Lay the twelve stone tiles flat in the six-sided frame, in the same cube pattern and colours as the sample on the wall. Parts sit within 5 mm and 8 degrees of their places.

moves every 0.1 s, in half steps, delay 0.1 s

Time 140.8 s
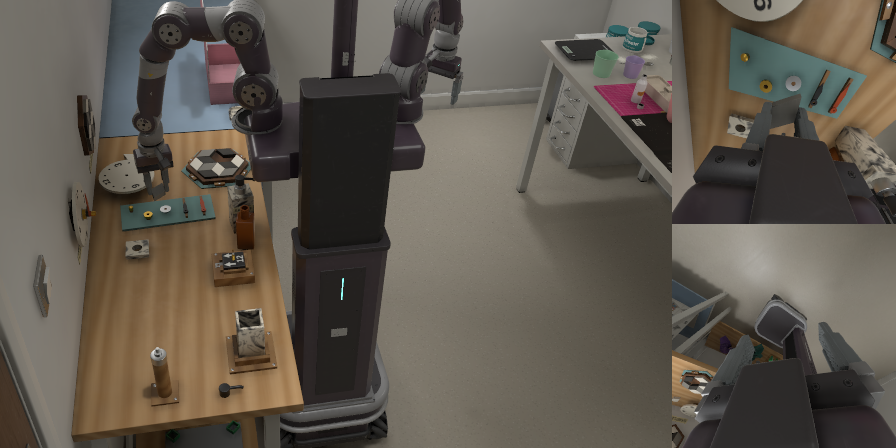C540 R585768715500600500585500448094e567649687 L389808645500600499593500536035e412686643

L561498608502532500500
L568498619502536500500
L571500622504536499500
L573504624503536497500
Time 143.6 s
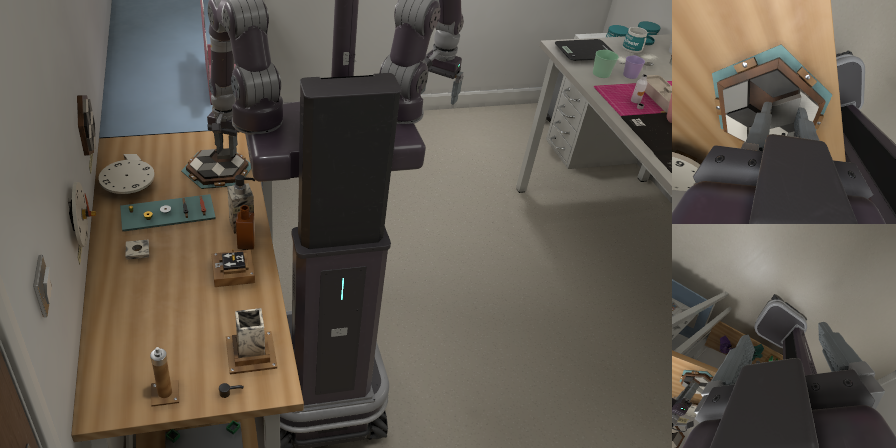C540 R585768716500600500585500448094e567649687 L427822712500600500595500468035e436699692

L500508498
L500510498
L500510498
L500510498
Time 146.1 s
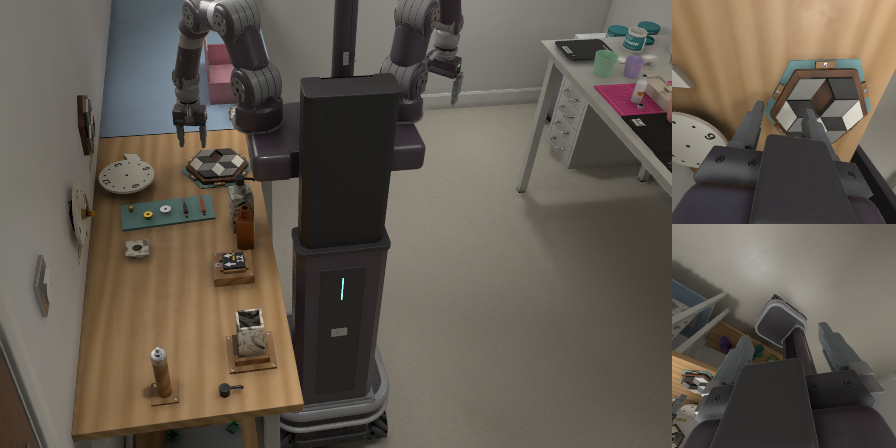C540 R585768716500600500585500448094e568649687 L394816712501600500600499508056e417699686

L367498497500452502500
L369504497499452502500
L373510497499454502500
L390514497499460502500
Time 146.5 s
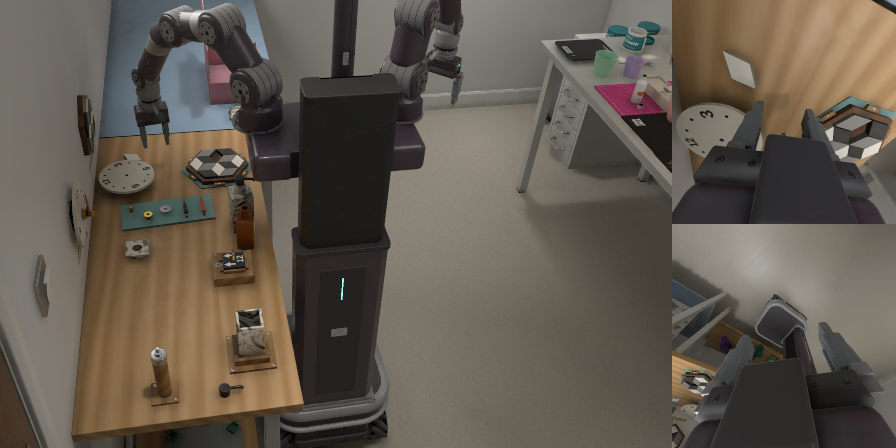C540 R585768716500600500585500448094e568649687 L366817711501600500591499542056e403709683

L413518498499468502500
L444520498500478502500
L470520497501488504500
L487516499
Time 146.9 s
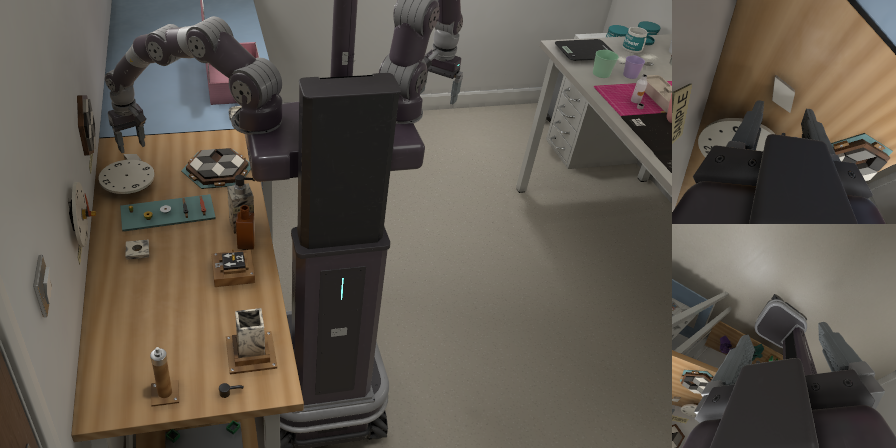C540 R585768716500600500585500448094e568649687 L353821711501600500583499556056e397718682

L498510499
hold
L502500500
hold
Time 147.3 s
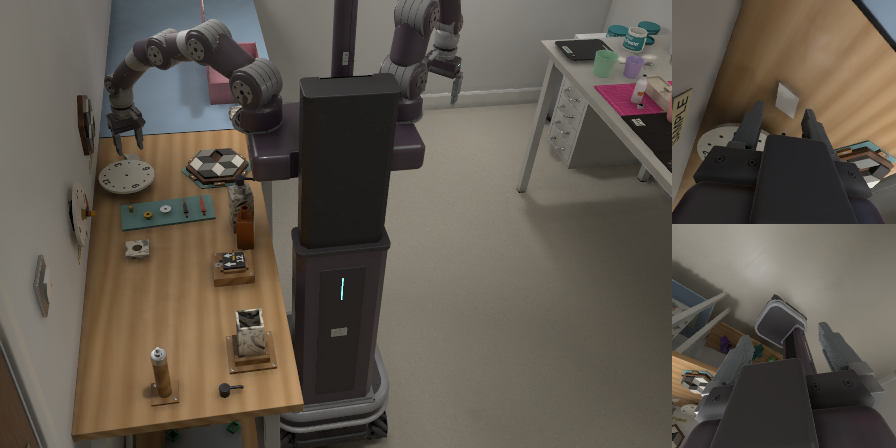C540 R585768716500600500585500448094e567649687 L352823711500600500582500557056e397721682

hold
hold
hold
hold
L502496500
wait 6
L502508501
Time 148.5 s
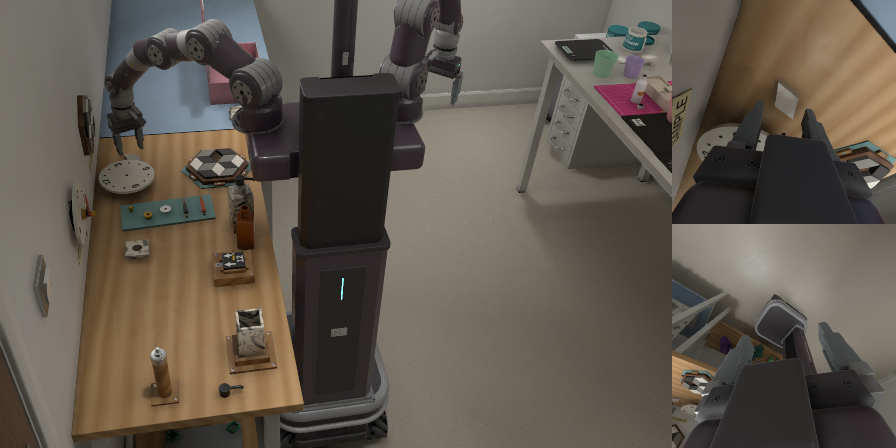C540 R585768716500600500585500448094e567649687 L352823711500600500582500557056e397721682

L503516503
L505524503
L502528501500498500500
L502524500
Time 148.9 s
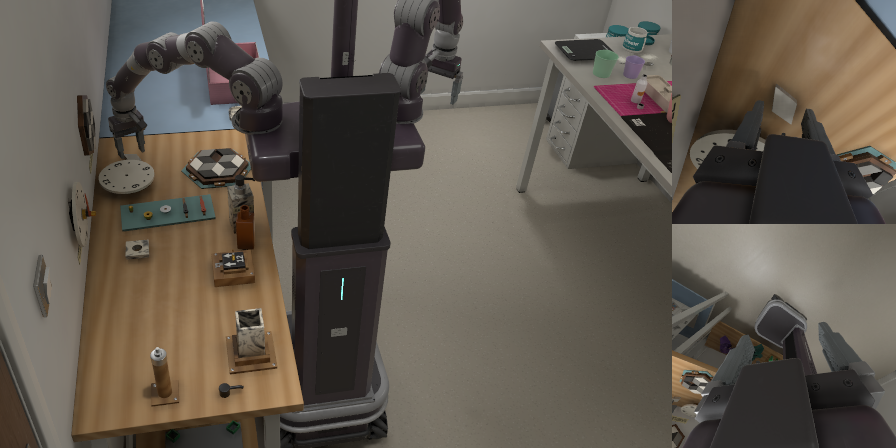C540 R585768716500600500585500448094e567649687 L353828712500600500582500557056e397726683

L502516500
L501508498
L501502498
hold
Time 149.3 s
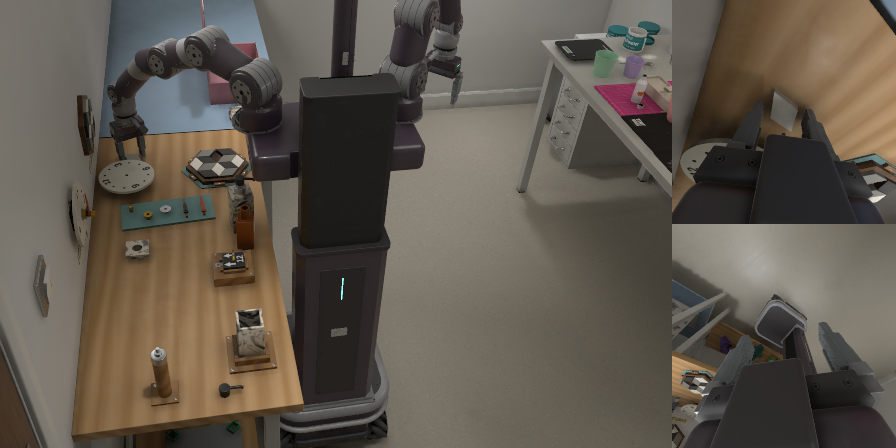C540 R585768716500600500585500448094e567649687 L353831712500600500582500558056e397728683

L502498500500500500471
hold
hold
hold
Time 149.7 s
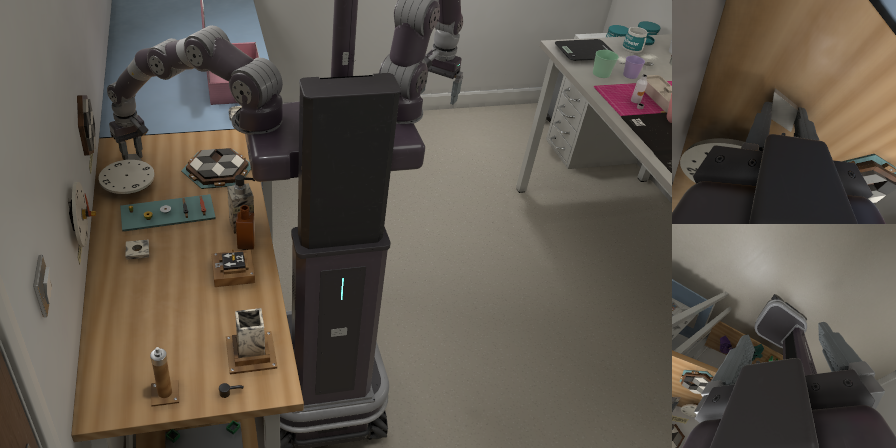C540 R585768716500600500585500448094e567649687 L353831712500600500582500558035e397729683

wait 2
L501486498
L504474499
L510458499500504500500
L522450498500508500500
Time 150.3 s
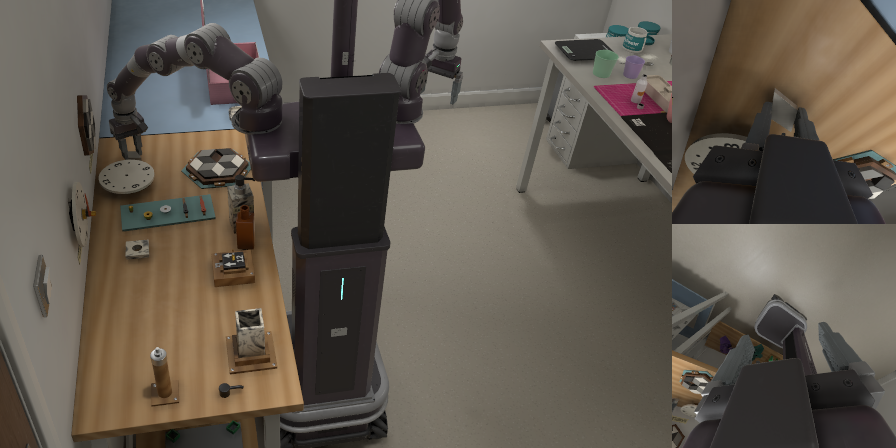C540 R585768716500600500585500448094e567649687 L353826712500600500582500557035e397723683

L548448500500518498500
Re500500500 L575454501500530498500e540432502
L604468502500542498500
L625484503500552498500
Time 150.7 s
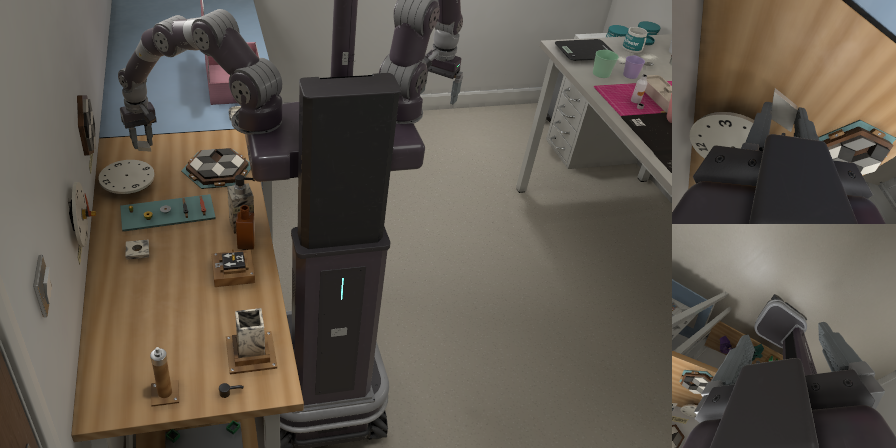C540 R585768716500600500585500448094e567649687 L365818713499600500591501543035e402712683

L635494504500556498500
L637498504500556498500
L637500502501556498500
L632502501501554498500
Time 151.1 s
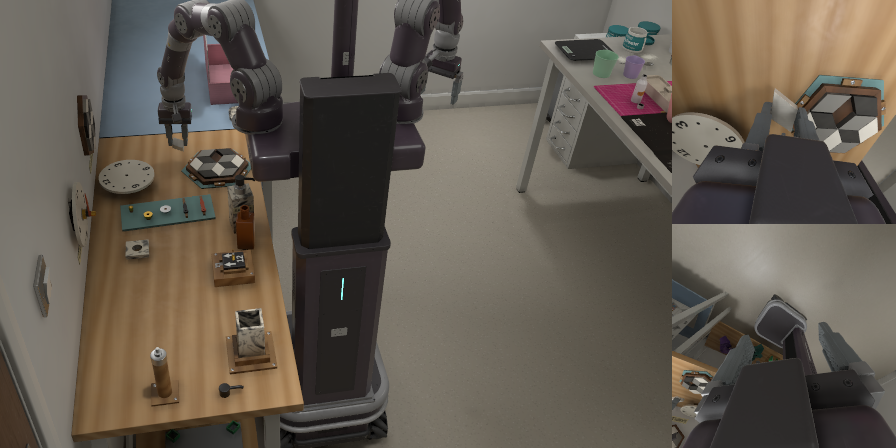C540 R585768716500600500585500448094e567649687 L397817714499600500600501498035e420699687

L614508502500546498500
L593514501500538498500
L562516501501526498500
L533516500501514498500
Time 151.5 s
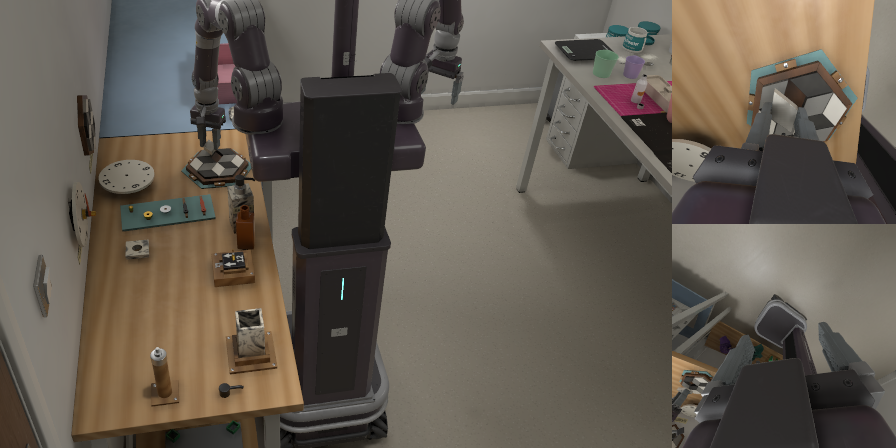C540 R585768716500600500585500448094e567649687 L417819715499600500596501470035e430698691

L514514498500506498500
L506510499
L500504498
L500500498
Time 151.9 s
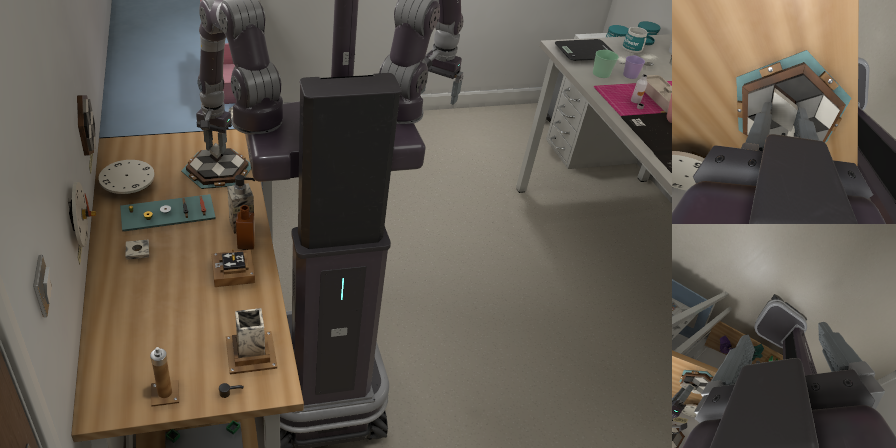C540 R585768716500600500585500448094e567649687 L419822715500600500595500468035e431700692

hold
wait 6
L500500498
hold
hold
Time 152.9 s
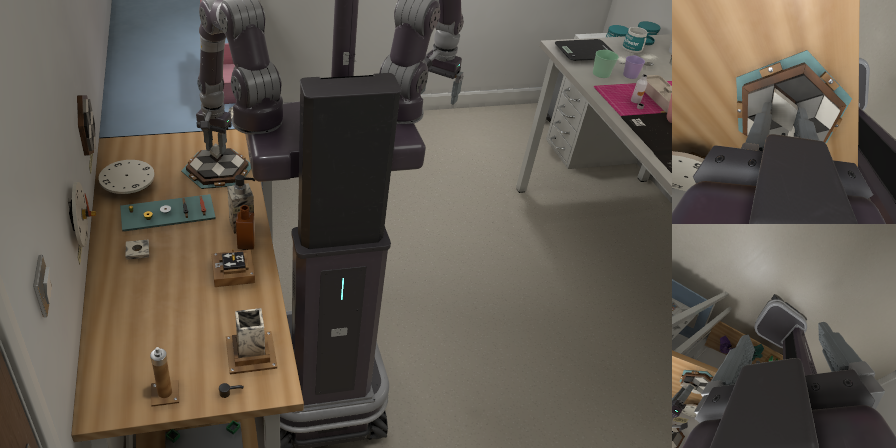C540 R585768716500600500585500448094e567649687 L418822715500600500595500468035e431700692

hold
L500500498
L499504496
L499508496
L500510498502500501500
L500510498
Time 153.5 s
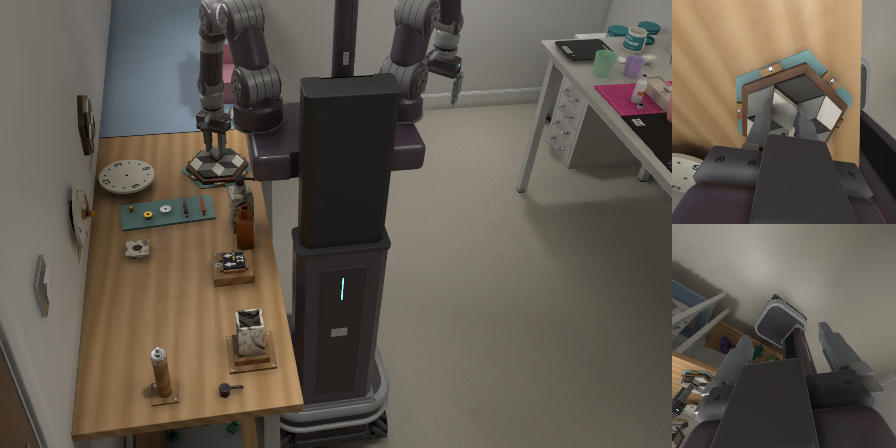C540 R585768716500600500585500448094e567649687 L418824714500600500595500468035e430702692

L501510498
L501510498
L500508498
L500504500
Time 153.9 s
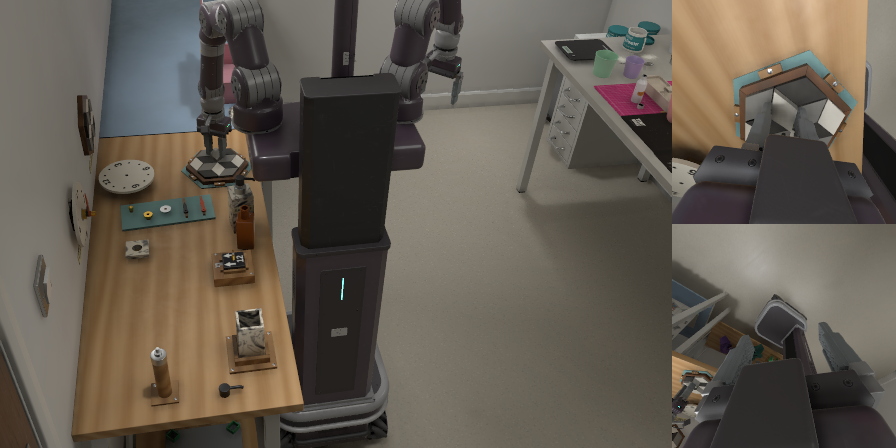C540 R585768716500600500585500448094e567649687 L418826714500600501595500468035e430704693

hold
L500500498
L500500498500500500510
L500498498500500500508
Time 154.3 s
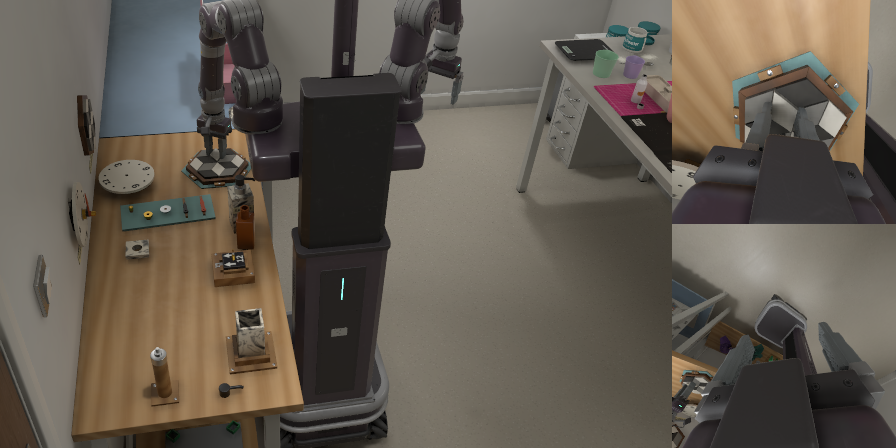C540 R585768716500600500585500448094e567649687 L418827714500600501595501468035e430704693

hold
hold
hold
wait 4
L501488498
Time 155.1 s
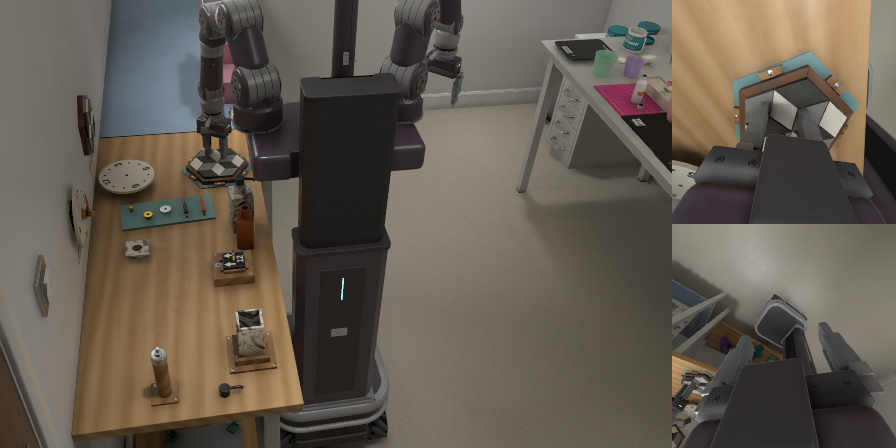C540 R585768716500600500585500448094e567649687 L418827715500600501595500468043e430704693

L501476498500500498540
L501458498500500498540
L501440496500500500540
L503426489500500500519
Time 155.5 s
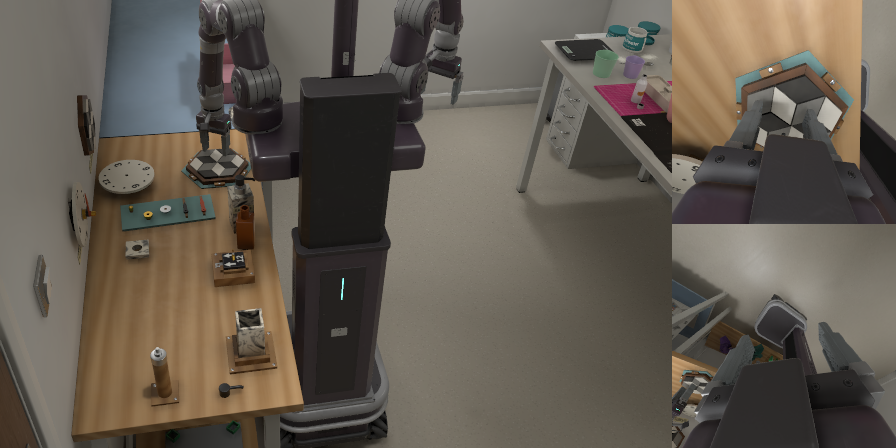C540 R585768716500600500585500448094e567649687 L418820714500600501595500468084e431697690

L508420483
L511416479
L512416476
L512424476e527442454
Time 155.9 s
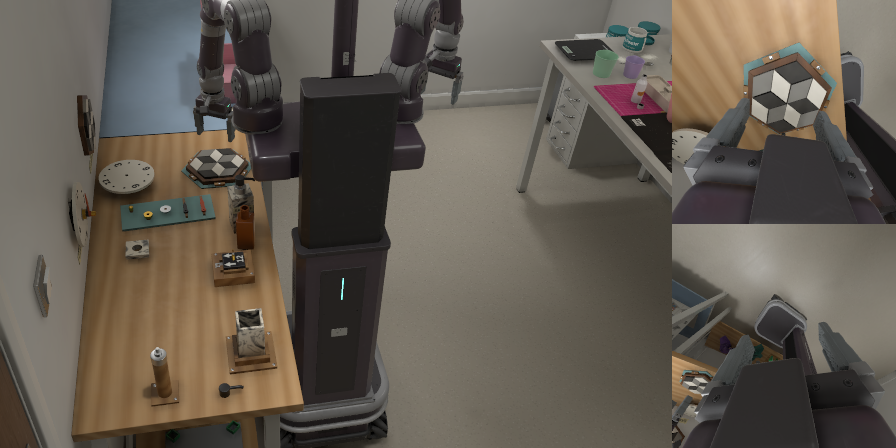C540 R585768716500600500585500448094e567649687 L420805712500600501595500468094e434685685

L510434481
L505452488
L502468493
L501484498498500500500
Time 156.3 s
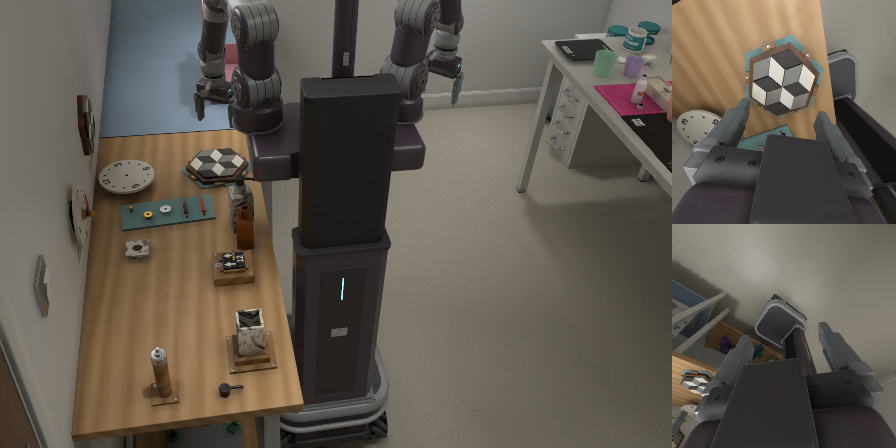C540 R585768715500600500585500448094e567649687 L422791708500600501595500468094e439673675

L500494498
hold
hold
hold
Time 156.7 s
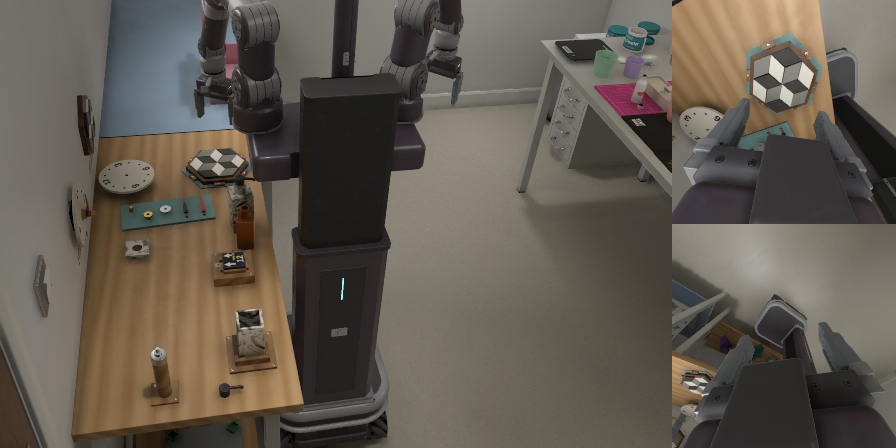C540 R585768716500600500585500448094e567649687 L422789708500600500595500468094e440673675

hold
hold
hold
hold
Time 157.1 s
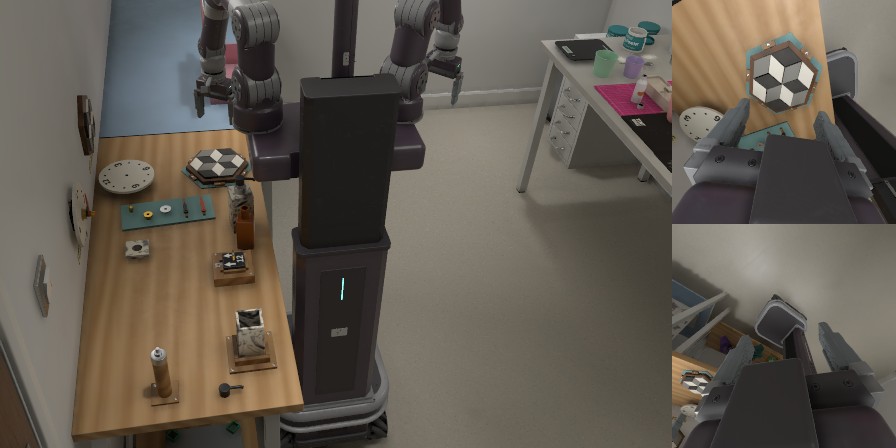C540 R585768716500600500585500448094e567649687 L422789708500600500595500468094e440673675

hold
hold
hold
hold
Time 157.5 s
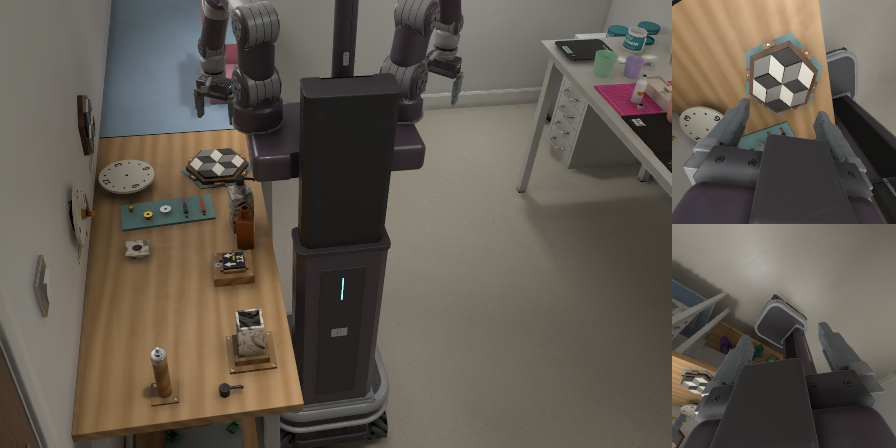C540 R585768716500600500585500448094e567649687 L422789708500600500595500468094e440673675

done
